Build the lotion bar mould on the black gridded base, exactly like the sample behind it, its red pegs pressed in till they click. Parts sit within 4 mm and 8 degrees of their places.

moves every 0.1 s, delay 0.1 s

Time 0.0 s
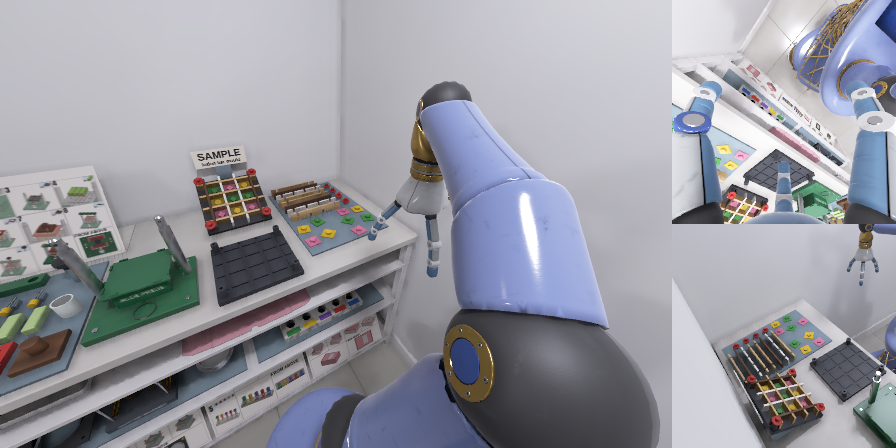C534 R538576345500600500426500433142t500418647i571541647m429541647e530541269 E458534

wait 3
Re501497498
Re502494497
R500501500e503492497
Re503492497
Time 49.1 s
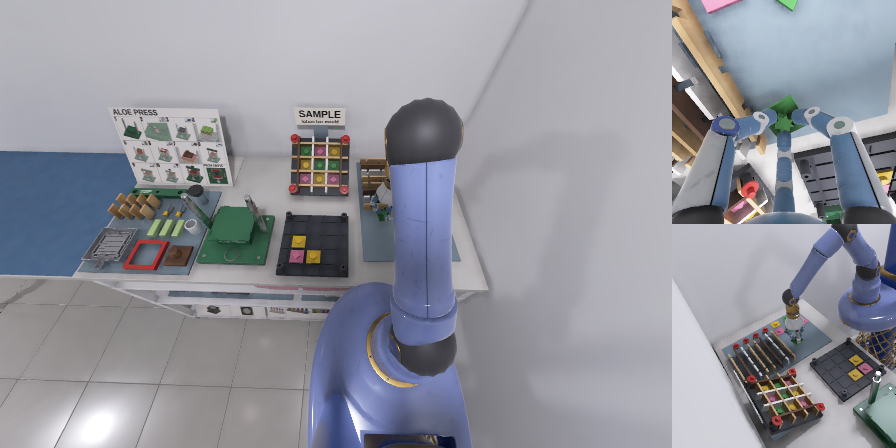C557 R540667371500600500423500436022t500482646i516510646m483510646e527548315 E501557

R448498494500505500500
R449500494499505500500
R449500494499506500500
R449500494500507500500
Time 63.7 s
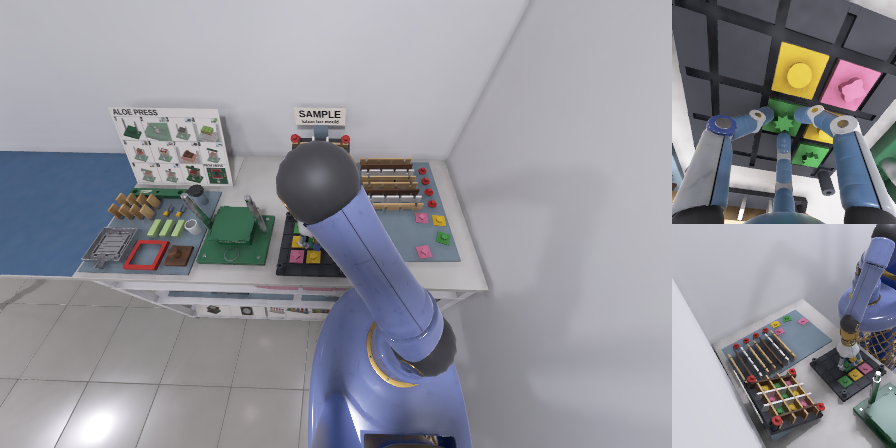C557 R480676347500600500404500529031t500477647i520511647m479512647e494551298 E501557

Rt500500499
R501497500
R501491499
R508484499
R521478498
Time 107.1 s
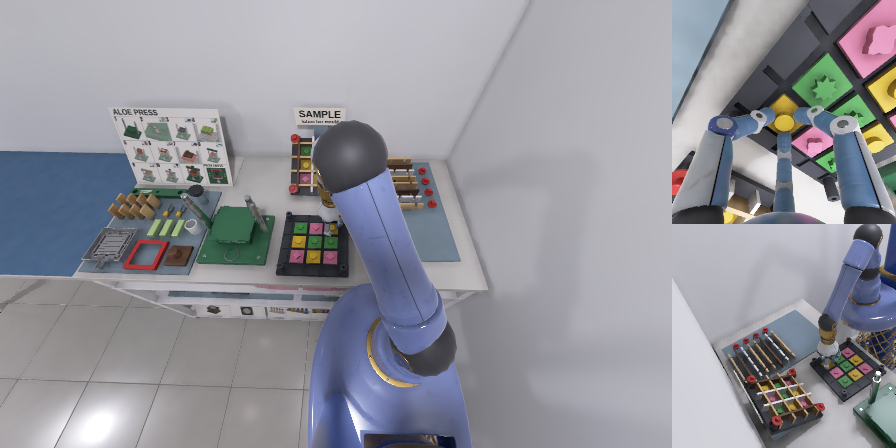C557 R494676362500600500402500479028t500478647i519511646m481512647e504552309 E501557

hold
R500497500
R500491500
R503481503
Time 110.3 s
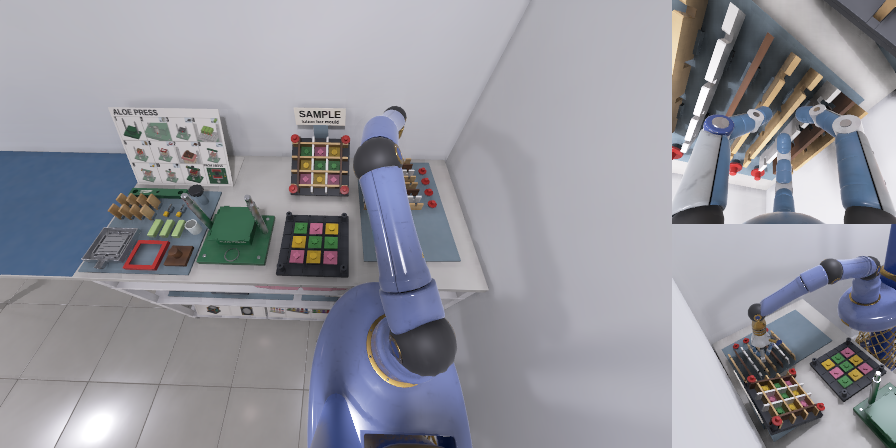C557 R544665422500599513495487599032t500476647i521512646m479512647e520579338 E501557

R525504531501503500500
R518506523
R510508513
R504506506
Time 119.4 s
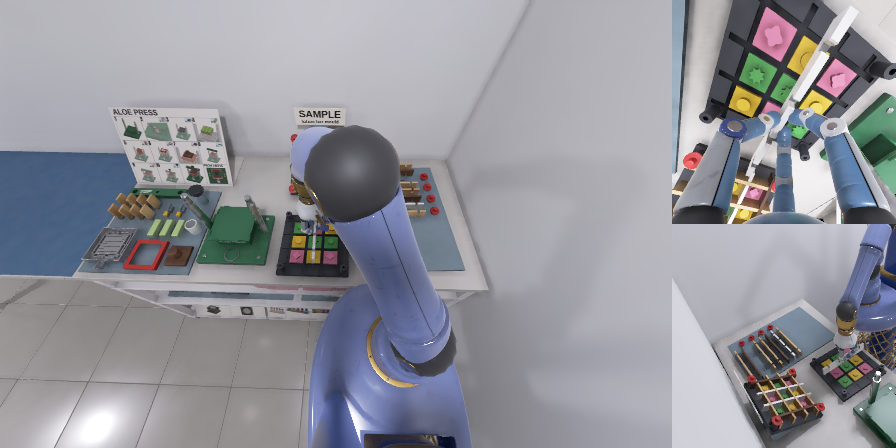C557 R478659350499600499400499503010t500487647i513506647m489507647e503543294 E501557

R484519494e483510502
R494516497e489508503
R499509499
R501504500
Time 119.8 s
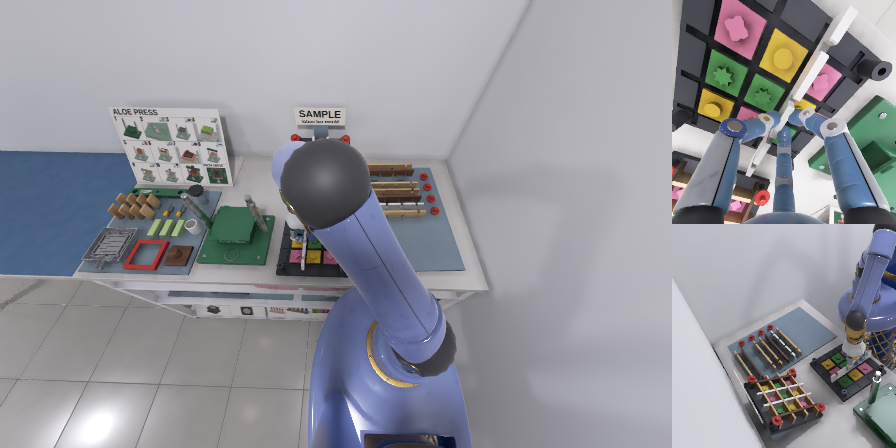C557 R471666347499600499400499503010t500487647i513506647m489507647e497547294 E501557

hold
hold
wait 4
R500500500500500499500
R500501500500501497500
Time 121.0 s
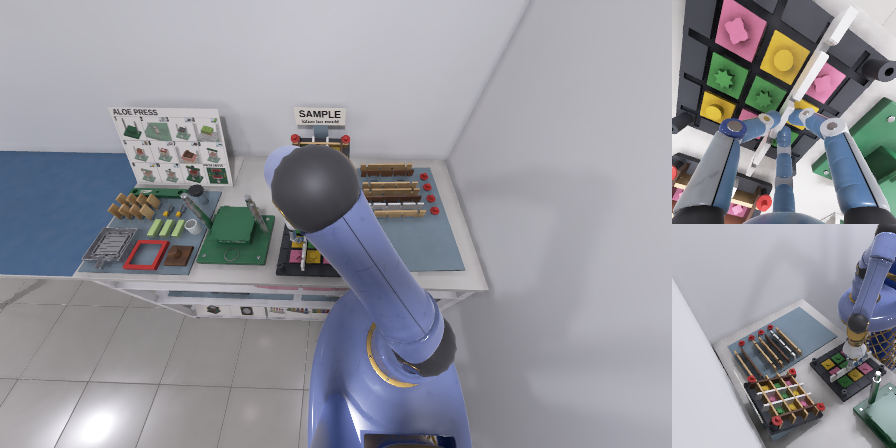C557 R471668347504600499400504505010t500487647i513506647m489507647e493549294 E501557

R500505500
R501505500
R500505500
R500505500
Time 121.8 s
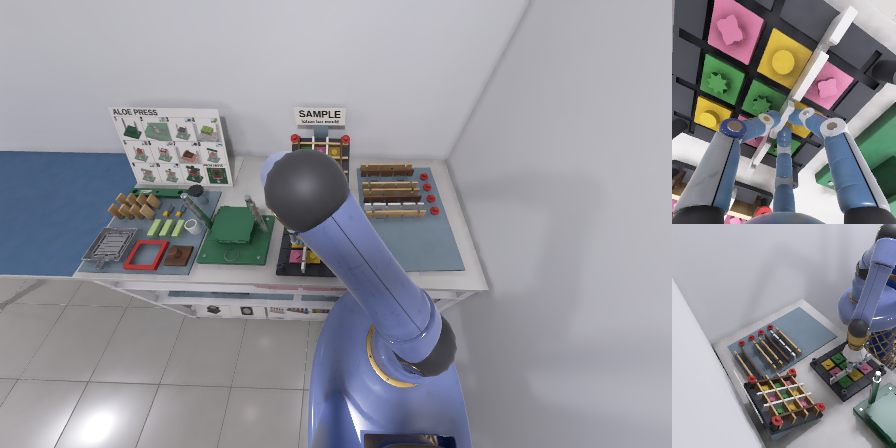C557 R471672347506600498400506506010t500487647i513506647m489506647e491552296 E501557

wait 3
R500500500t500506497i499500499m502495498
Rt500501500i499500500m501500500
Rt500499500i501500500m499500500
Rt500498500i502500500m498500500
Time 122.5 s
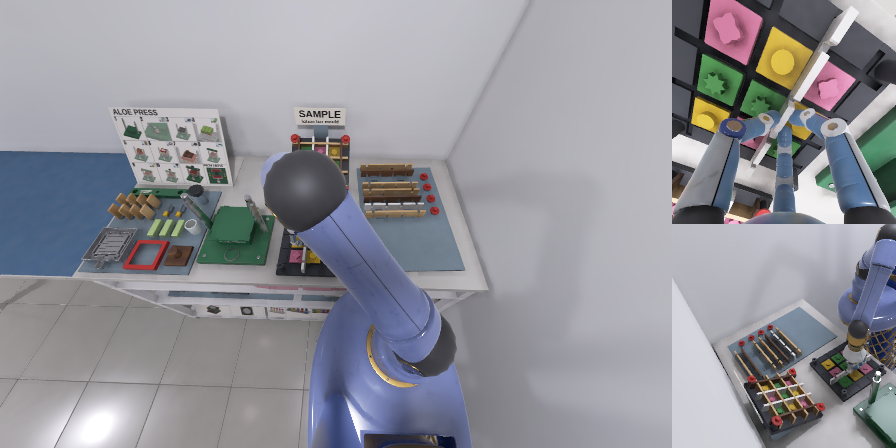C557 R471673347506600498400506506012t500486648i513507648m489508647e490553296 E501557

Rt500498500i503500500m497500500
Rt500498500i504501500m497501500
Rt500497499m496502500
Rm497501500
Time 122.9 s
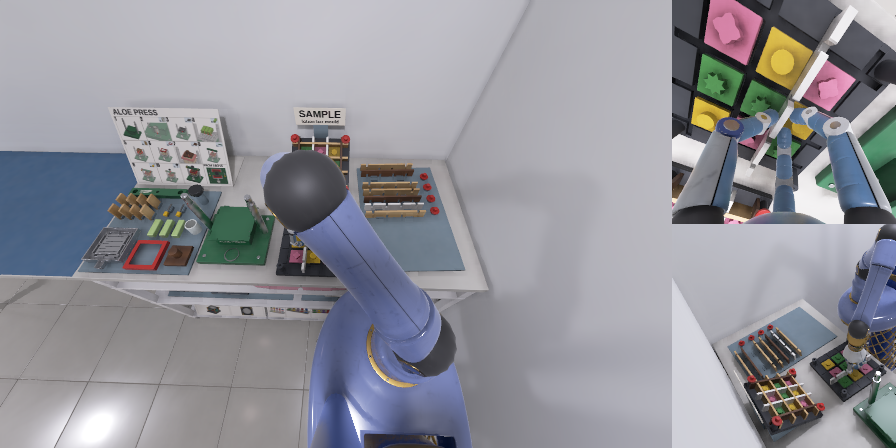C557 R471673347506600498400506506017t500484648i516508647m486508647e490553296 E501557

Rt500499500m499500500
Ri499500500
R500499500t500501500i499500499
R500497500
R500493500
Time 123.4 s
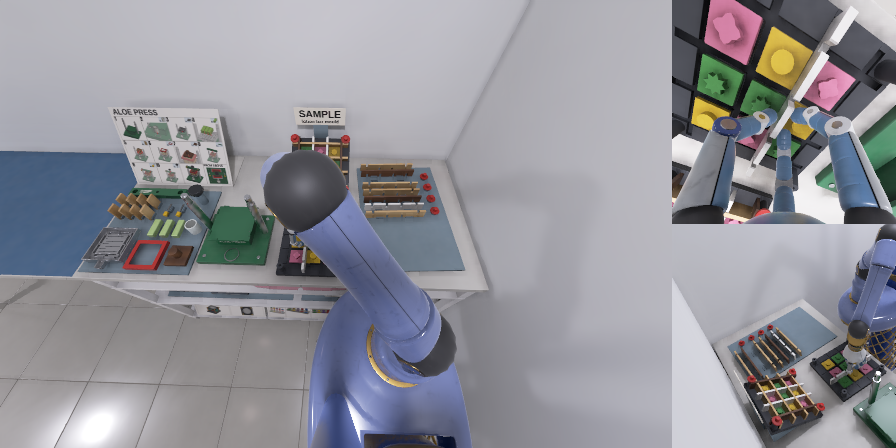C557 R471673347506600498400506506020t500482647i516508647m485509647e490553296 E501557

R500489500i499500500
R507484503
R519480509
R530484514500505500500
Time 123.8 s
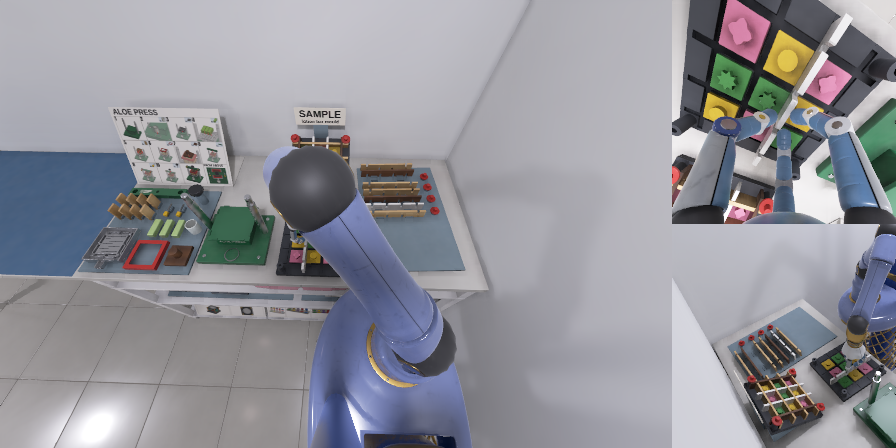C557 R474667348506600499400506506019t500483647i515508647m485509647e493550295 E501557

R537492518500512500500
R538498518501516500500
R534500516501518501500e506501509
R530500515501519501500
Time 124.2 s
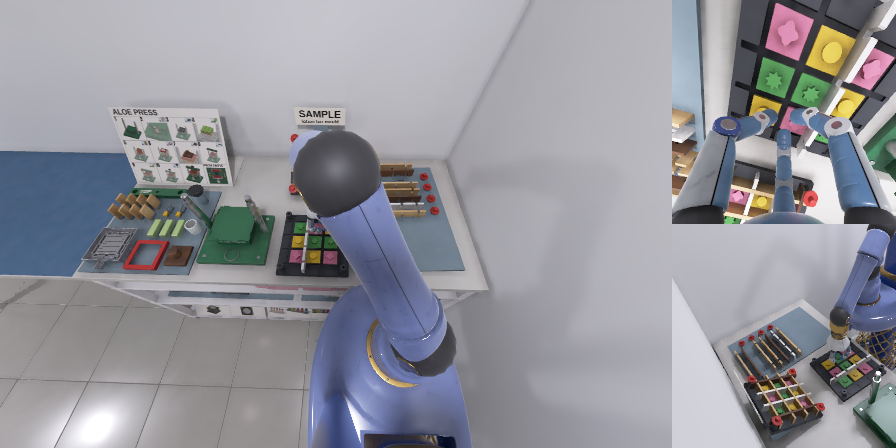C557 R487664355505600498402506521019t500483647i515508647m485509647e499547298 E501557

R527500513501519500500
R526499512501519500500
R525499512501518500500
R524500512501518500500
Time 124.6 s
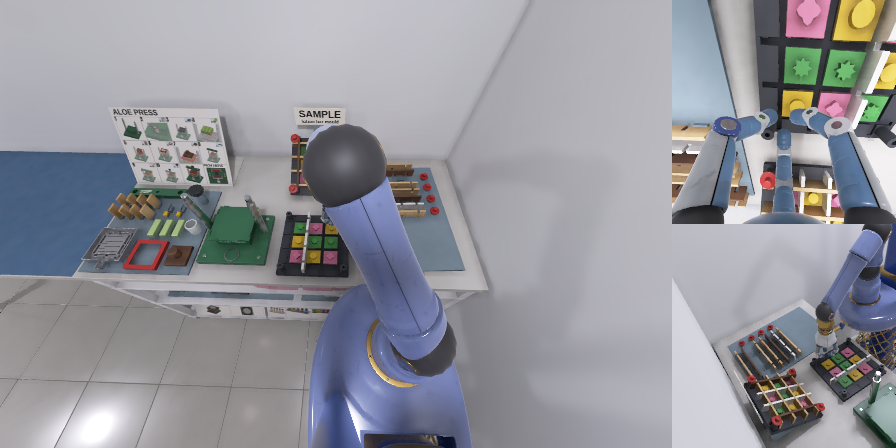C557 R500664362503600498414504551019t500483647i515508647m485509647e502548301 E501557

R523500511501518500500
R523500511501518500500
R523500511501519501500
R523500511501518501500
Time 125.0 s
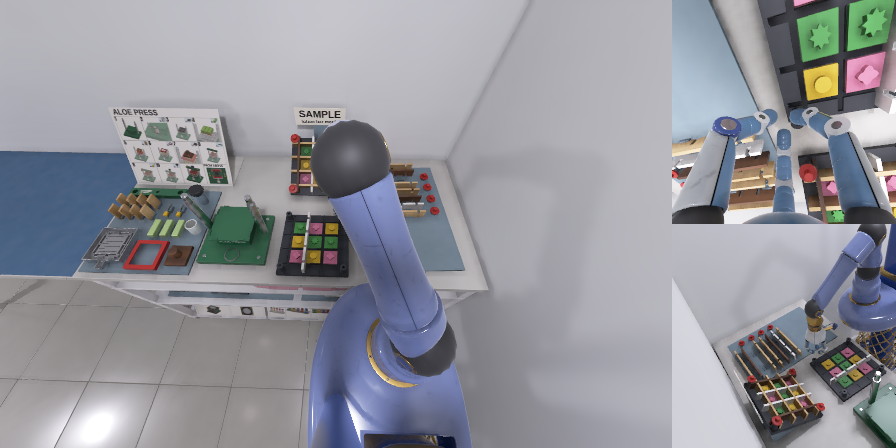C557 R510664367503600498432503573019t500483647i515508647m485509647e504549305 E501557

R524499511501518500500
R524499511501518500500e501506510
R524500511501518501500
R525500512501519501500
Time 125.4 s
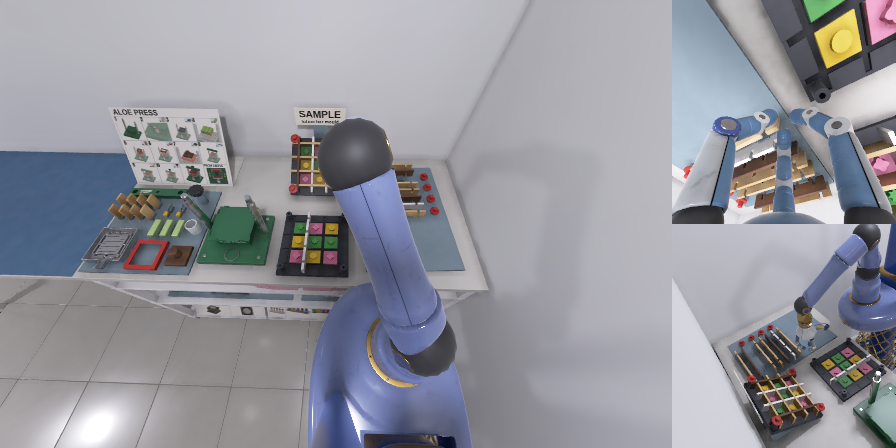C557 R521664372501600499454502589019t500483647i515508647m485509647e505551310 E501557

R527500513501519500500
R528500514501518500500
R531500514501518500500
R536499517501516500500
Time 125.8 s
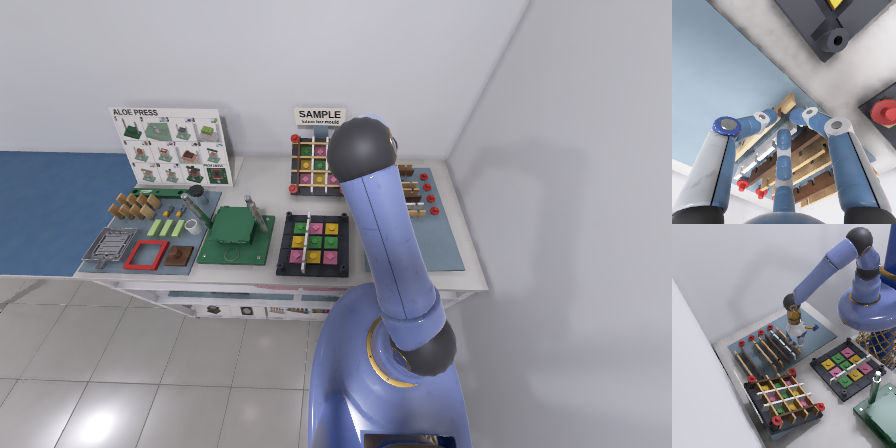C557 R531665377500600499478501598019t500483647i515508647m485509647e508555316 E501557

R541499520501513500500e515514521
R541501520501508500500e517515521
R536504517e518514519
R526507511500501500500e514512515
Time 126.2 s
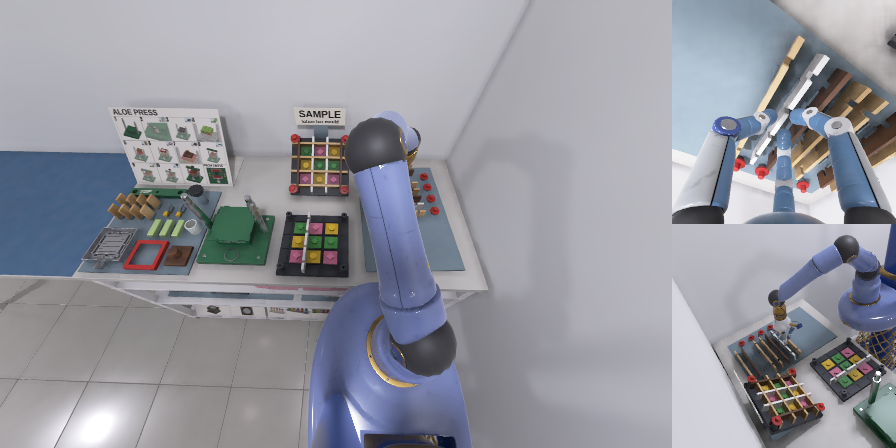C557 R549665386500600500498500600019t500483647i515508647m485509647e515560324 E501557

R514508506
R505507503
R501503501
hold
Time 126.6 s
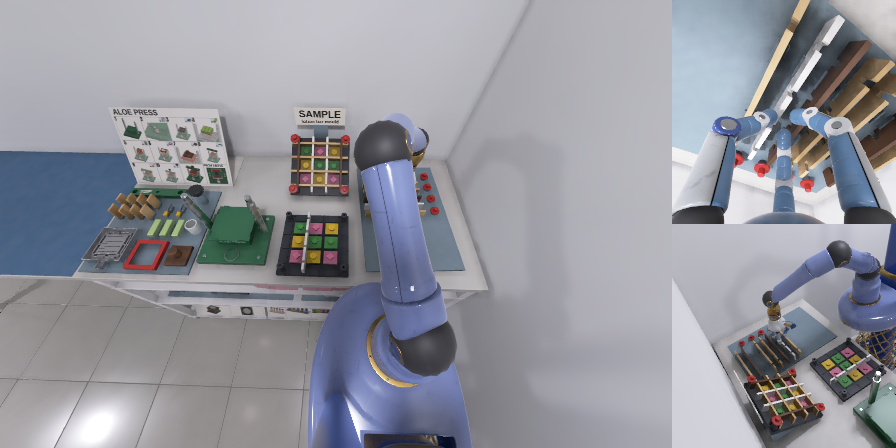C557 R555668389500600499498501600019t500483647i515508647m485509647e519564329 E501557

hold
hold
hold
R500505499t500495500i504503500m496502500
R500510498
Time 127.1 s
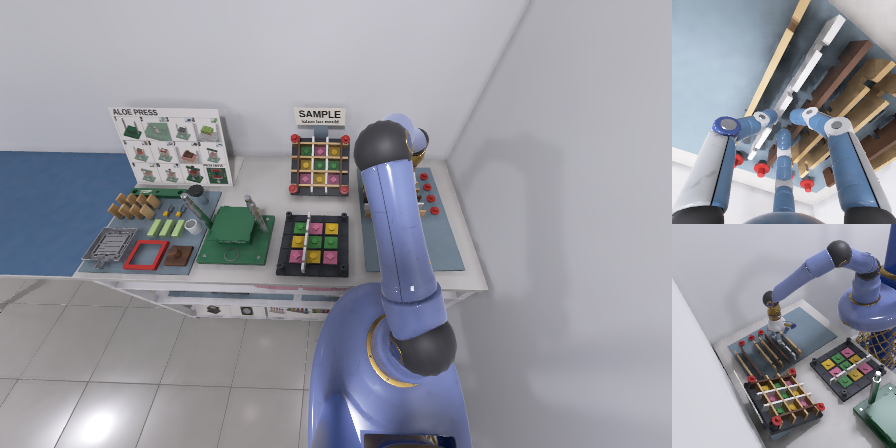C557 R555668389500600500498500600019t500483647i515508647m485509647e519564329 E501557

R500512498
R500513498
R500510499
R500506500
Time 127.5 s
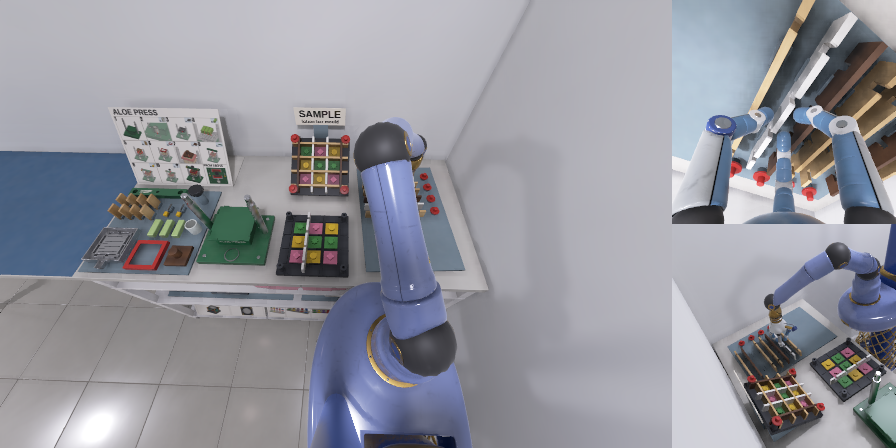C557 R555673388500600500498500600028t500478647i519511647m481511647e519566330 E501557

R500503500
hold
hold
hold
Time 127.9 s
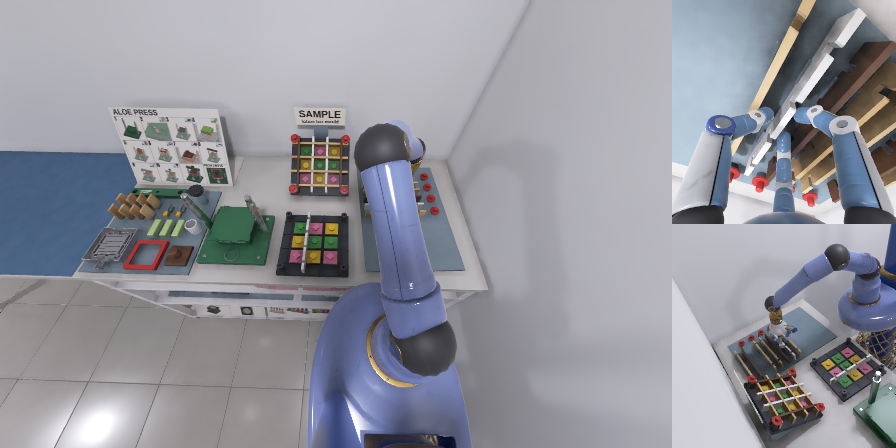C557 R555675388500600500498500600028t500478647i519511647m481511647e519567331 E501557

Rt500510499i495497500m506497500
Rt500513497
Rt500513496i494497500m506497500
Rt500513495i496498500
Rt500512496i494496499m506496499
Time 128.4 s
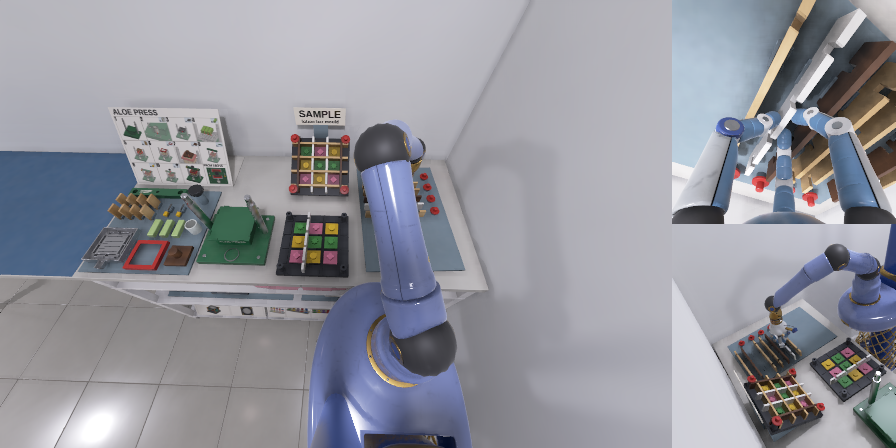C557 R555675388500600500498500600015t500488645i515509647m485509647e519567331 E501557

Ri494494498m507493497
Rt500509496i494490497m507490496
Ri493488495m507487495
Ri494486494m506486494
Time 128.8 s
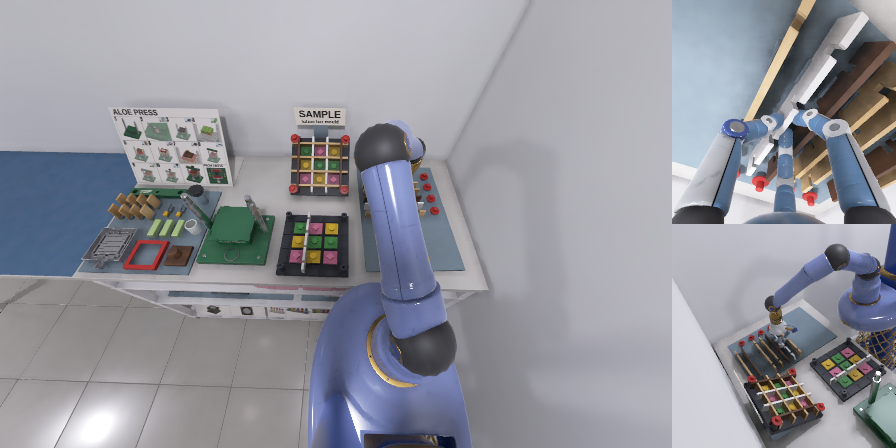C557 R555675388500600500498500600012t500491646i514510648m487510648e519567331 E501557

hold
hold
R500494500
R500486500
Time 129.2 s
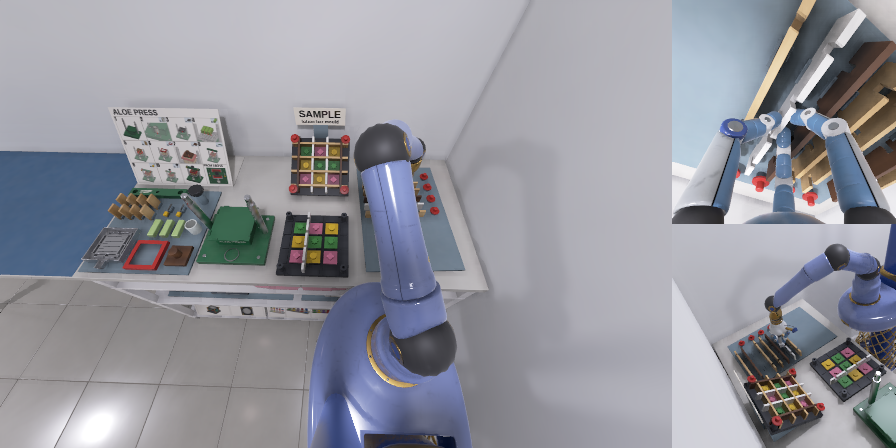C557 R555675388500600500498500600012t500489646i513507648m487507648e519567331 E501557

R499474499
R497466498
R486470491500494500500e491481481
R474480485500488500500e487480477
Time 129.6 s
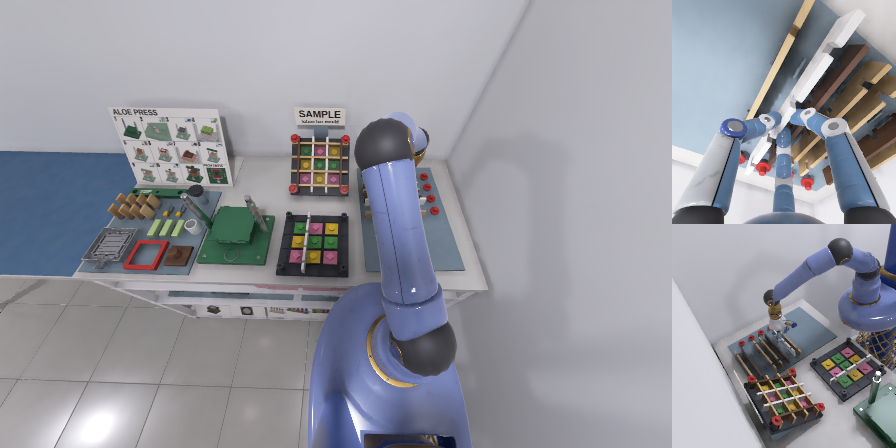C557 R554667388500600500498500600012t500489647i514507648m487507648e519562327 E501557

R470489483500484500500e488483478
R472496484500482500500
R475500485499482500500
R477500486499482501500
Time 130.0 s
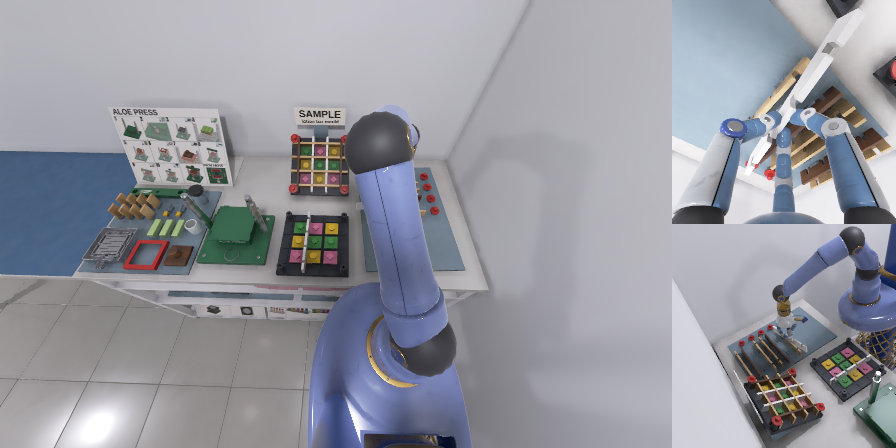C557 R543659381500600501476499597012t500488647i513507648m487507648e514554317 E501557

R478500487499482501500
R479500488500482500500
R479500488500482500500
R481500489500482500500
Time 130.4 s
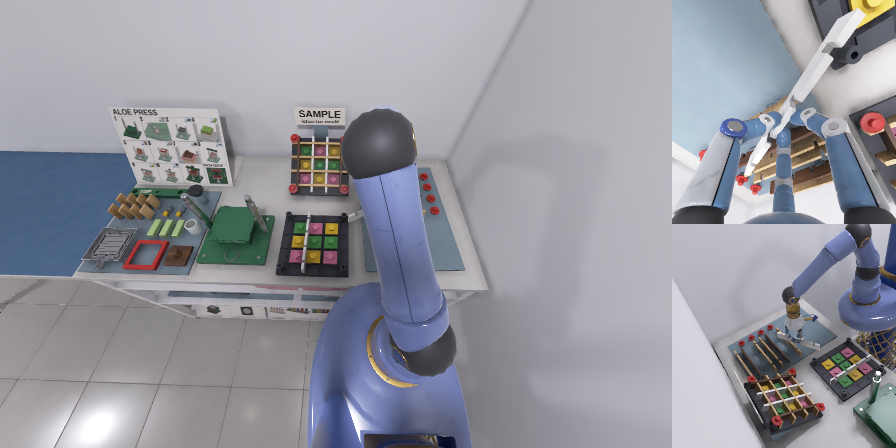C557 R533659375500600501450499587012t500488647i513507648m487507648e513549311 E501557

R481499489499482501500
R481499489499483501500
R481500488500482500500
R481500488500482500500
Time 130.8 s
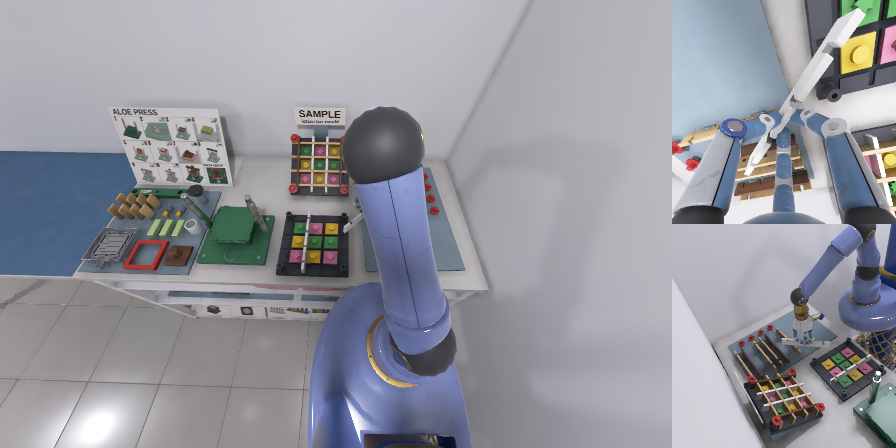C557 R524659370499600500429499570012t500488647i513507647m487507648e513546307 E501557

R480499488500482500500e496495491
R480500488500482500500e496496491
R479500488500482501500e498496491
R479499488500482501500e499496491
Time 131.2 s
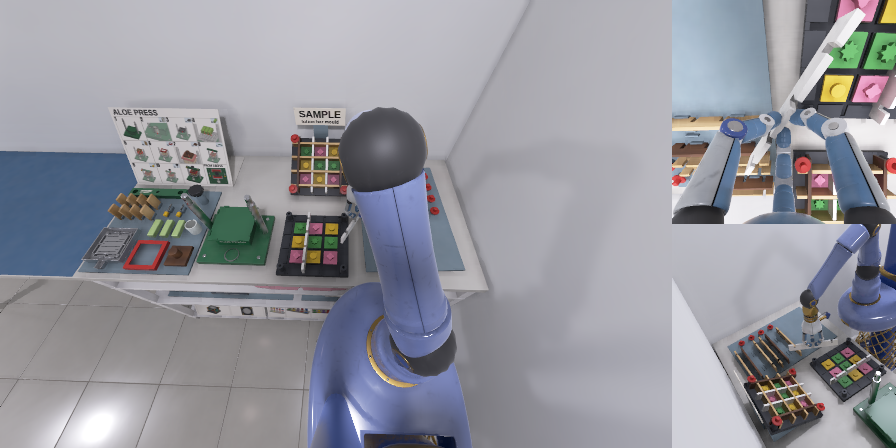C557 R517659365499600500414499551012t500488647i513507647m487507647e512544302 E501557

R478499487499482500500e499496491
R475500485499482500500
R472500484500483500500
R469500482500483501500
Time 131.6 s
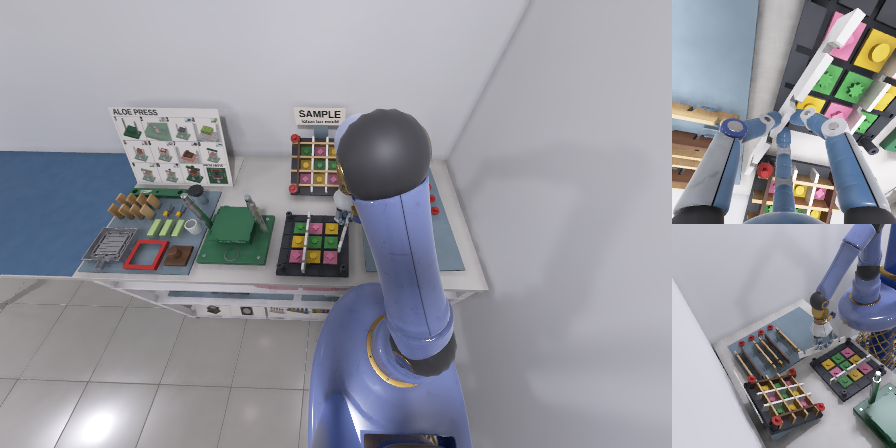C557 R506659359498600500402499522012t500488647i513507647m487507647e511542298 E501557

R464501479500488501500
R462504477500494500500
R470513482500497500500
R483521490
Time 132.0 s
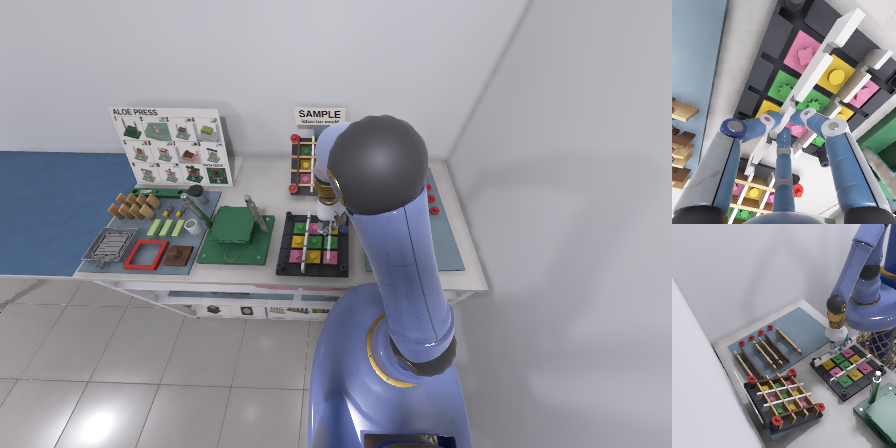C557 R491660349498600500400498504012t500488647i513507647m487507647e508541293 E501557

R493520496
R498513499
hold
R501501500
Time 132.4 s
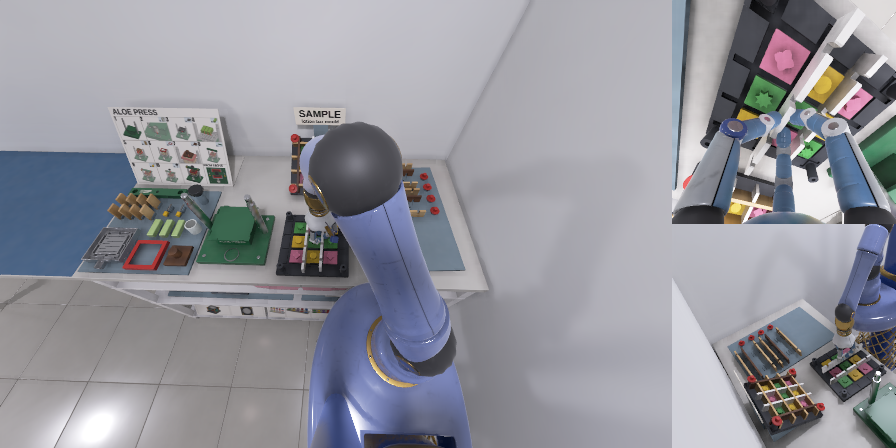C557 R486668347498600500400498503012t500488647i513507647m487507647e504544296 E501557

hold
hold
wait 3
R499501500500500499500
R499502501500500497500
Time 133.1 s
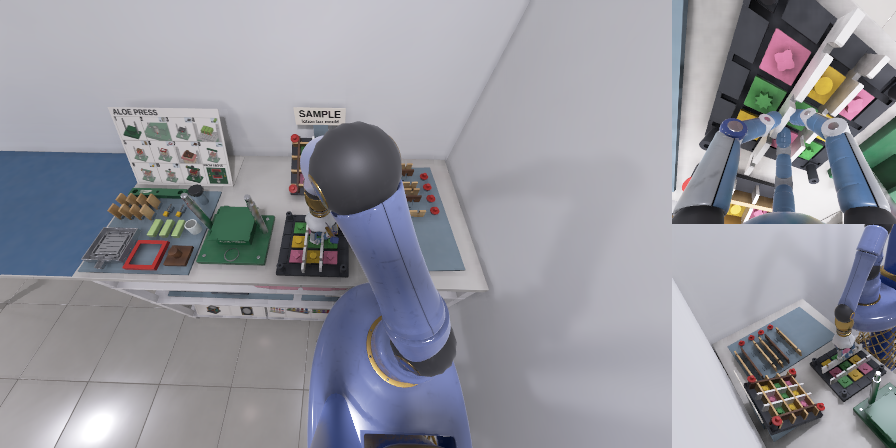C557 R486668347498600500400498503011t500488647i513507647m487507647e504544296 E501557

R499503501501500497500
R500504501
R500504500
R500504500
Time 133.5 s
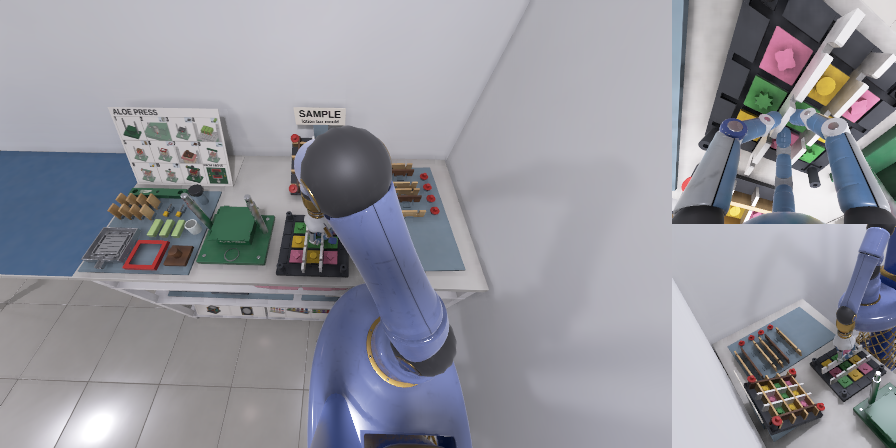C557 R486670347501600501400501503011t500488647i513507647m487507647e502545296 E501557

R500504500
R501504500
R500504500
R500504500e494503501
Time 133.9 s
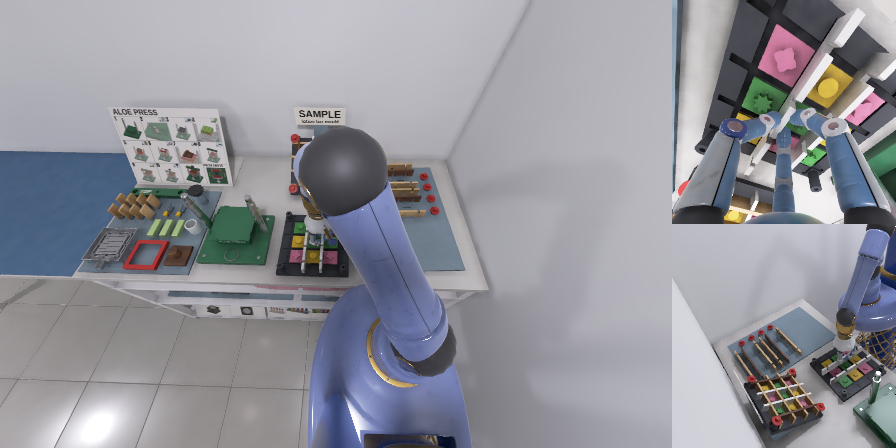C557 R486672347501600501400501503011t500488647i513507647m487507647e501546297 E501557

R500503500e495503501
R500502500
hold
hold
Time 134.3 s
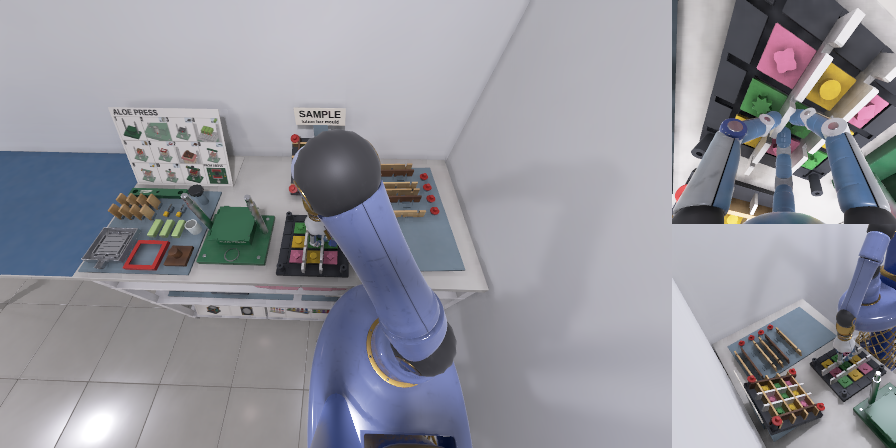C557 R486673347501600500400501503011t500488647i513507647m487507647e500547298 E501557

hold
R500499500
hold
R500499499
R500500499
R500501500
hold
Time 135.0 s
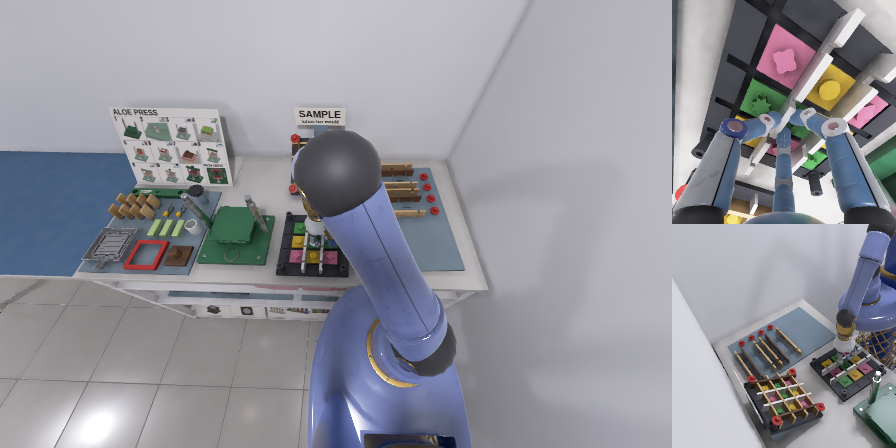C557 R486673347501600501400501503011t500488647i513507647m487507647e500547298 E501557

hold
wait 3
Rt500506498i499500500m501500500
Rt500501500i499500500m501500500
Rt500499500i501500500m499500500
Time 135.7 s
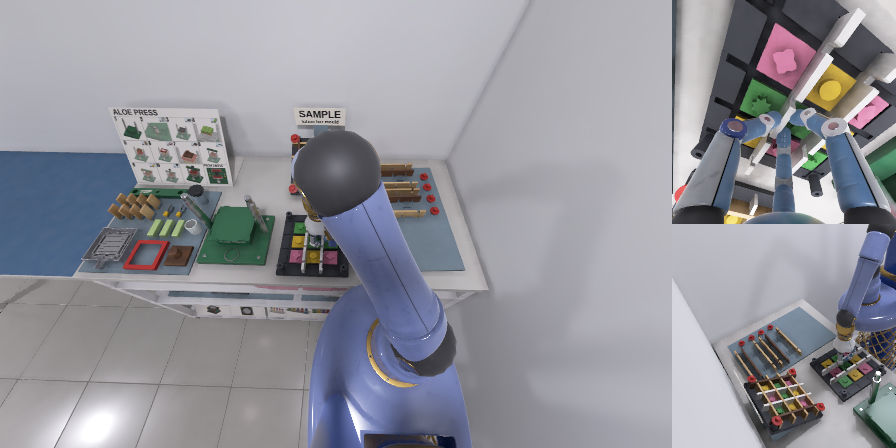C557 R486673347501600501400501503012t500488647i513508647m487508647e500547298 E501557

Rt500498499i502499499m498499499
Rt500498499i503500499m497500499
Rt500497500i503501500m497501500
Ri503501500m497501500
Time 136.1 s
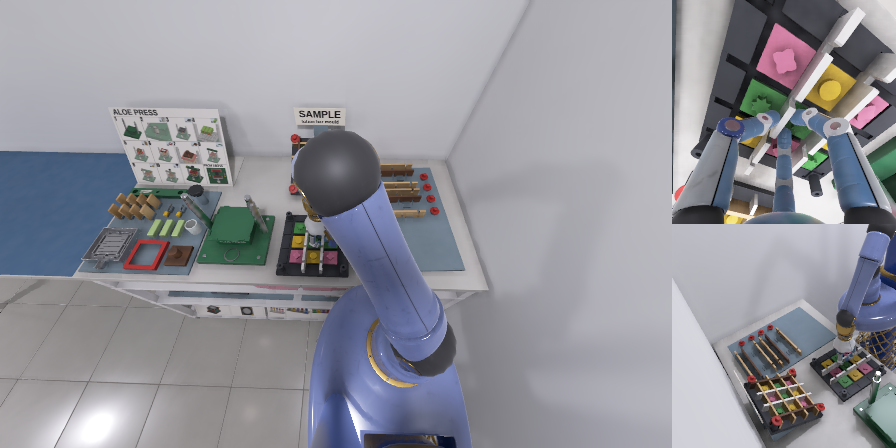C557 R486673347501600501400501503015t500486647i514508647m486508647e500547298 E501557

Rt500498500i501500500m499500500
R500499500i499499500m501499500
R500497500
R500493500
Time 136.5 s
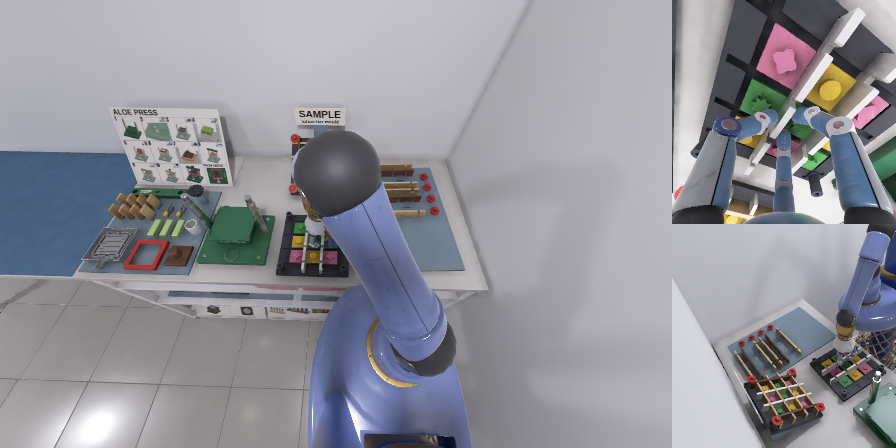C557 R486673347501600501400501503020t500483647i517509647m484509647e500547298 E501557

R500489500
R504485506
R513481517i499500499
R522483529500503500500
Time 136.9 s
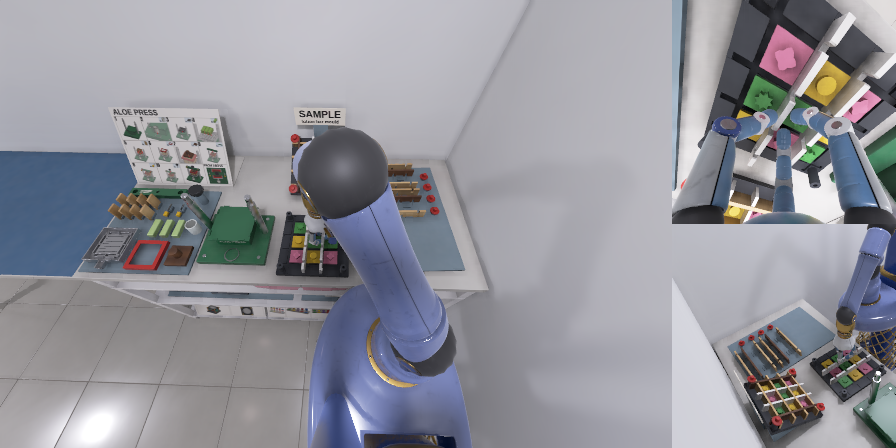C557 R486670347501600501400501503019t500483647i516508647m485508647e502545296 E501557

R528491538501508501500
R529498540502513502500
R528500538502516502500
R525500534503518502500e502510518
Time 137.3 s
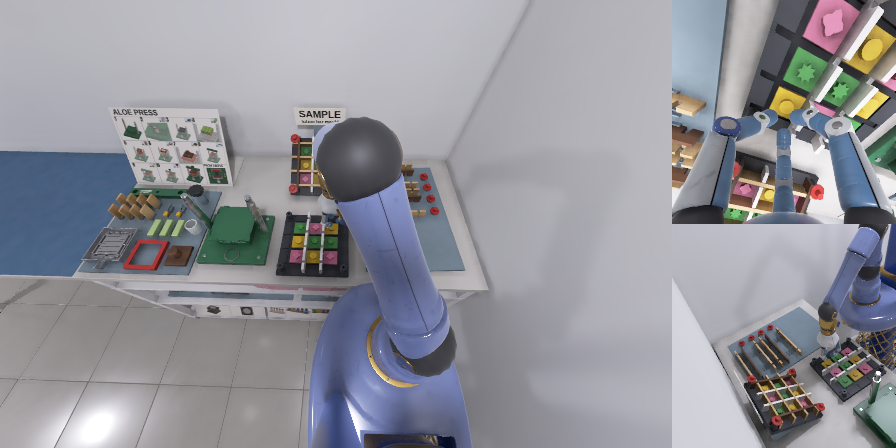C557 R497665363500600502401499514018t500483647i514508646m485508647e506547303 E501557

R523500531503518502500e502509515
R521500528503518503500e504508514
R520499527504518503500
R519499526504518503500
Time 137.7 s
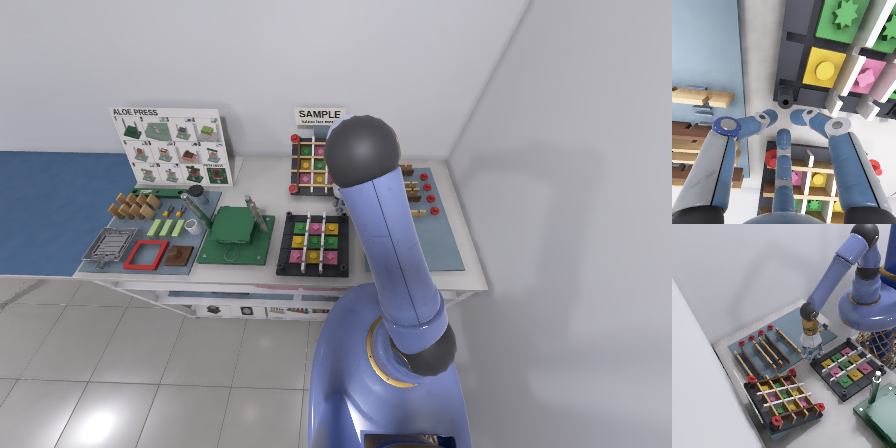C557 R506664376498600505407496537018t500483647i514508646m485508647e508551311 E501557

R519500525503518502500
R519500524503518502500
R517500524503518503500
R518499524503518503500
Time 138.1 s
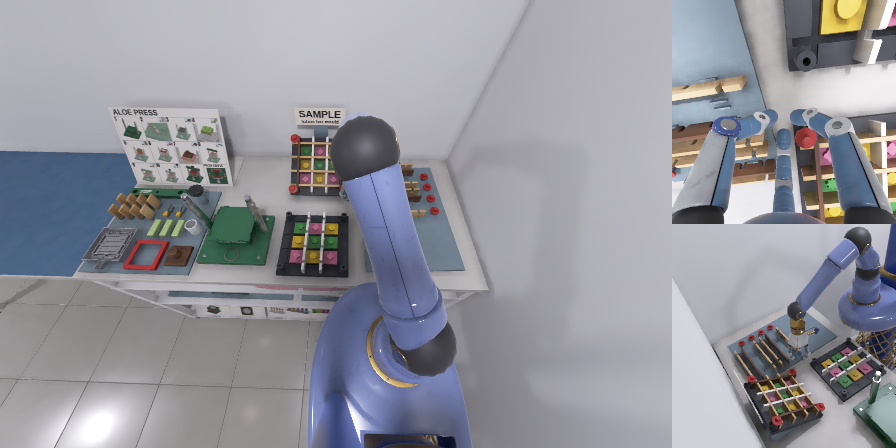C557 R515665388496599510423490563018t500483647i514508646m485508647e510555316 E501557

R518500525503518502500
R518500525504518502500
R518500524504518503500
R519499525503518503500
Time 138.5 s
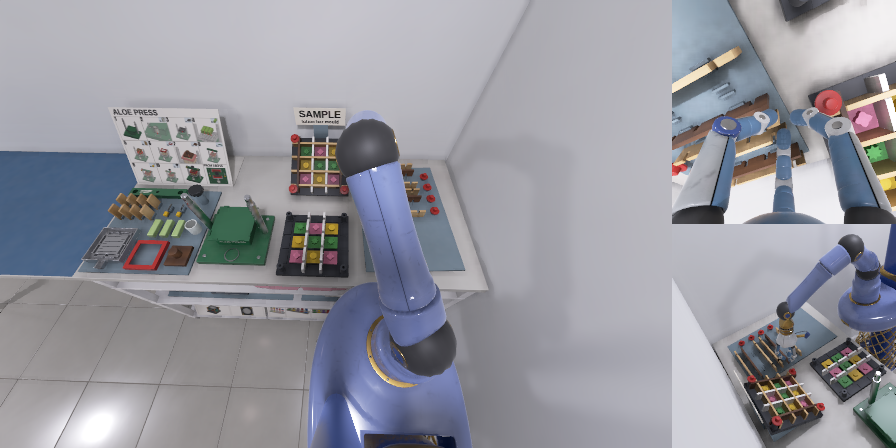C557 R522665398496599515441486580018t500483647i514508646m485508647e512560323 E501557

R520499527503518503500e502516514
R520500528504518502500e503518515
R521500530504518502500e507519516
R523500533503518503500
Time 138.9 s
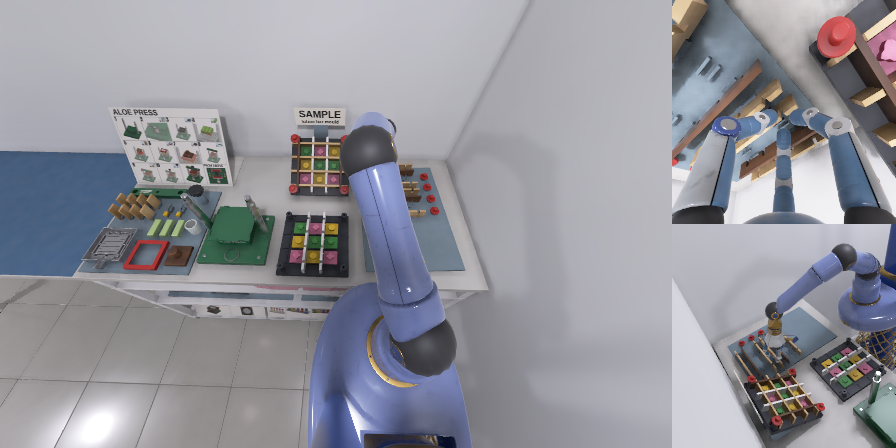C557 R532664412497598521469479593018t500483647i514508646m485508647e514567329 E501557

R526500536503518503500
R529500540503515502500
R530500542503509501500
R528502540
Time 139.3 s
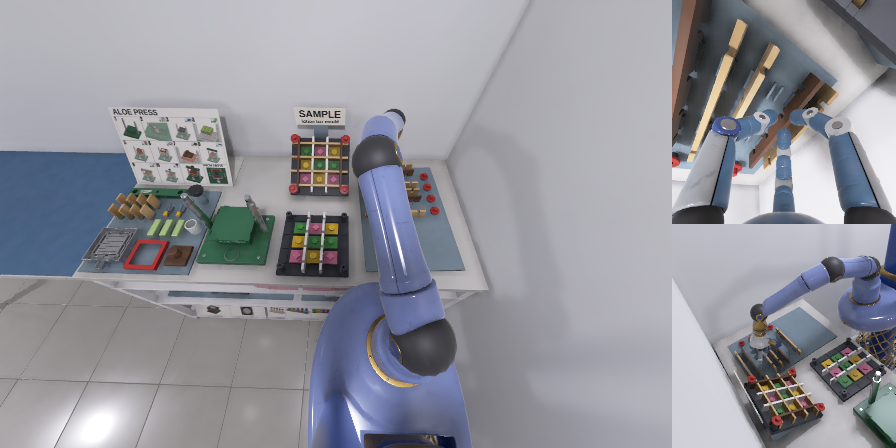C557 R541664425499597524493476597018t500483647i514508646m485508647e521579339 E501557

R523504533
R516506523
R509508513
R504507506
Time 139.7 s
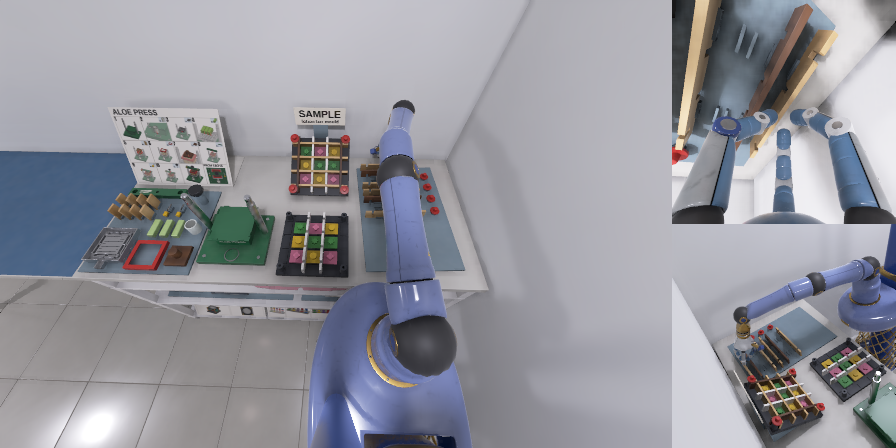C557 R553666442500597525498475597018t500483647i514508646m485508647e537598347 E501557

R501503503
R500500501500500500500
hold
R501500500
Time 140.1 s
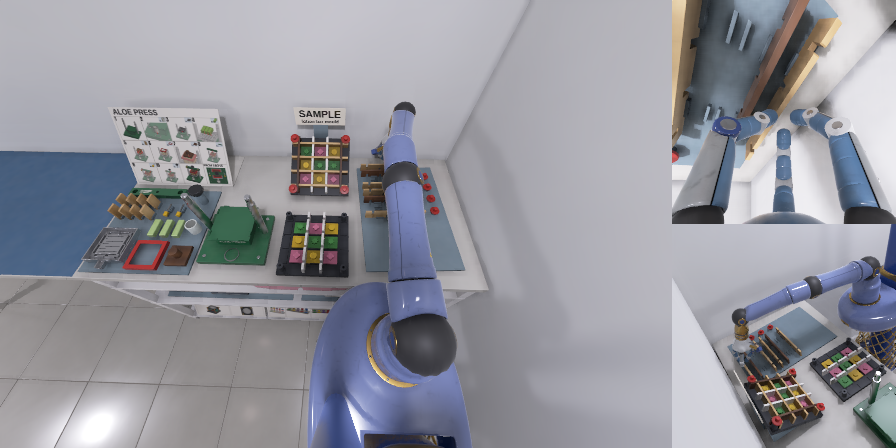C557 R554667443500597526498474597018t500483647i514508646m485508647e540602347 E501557

hold
hold
hold
R501504501t500497500i503502500m497502499
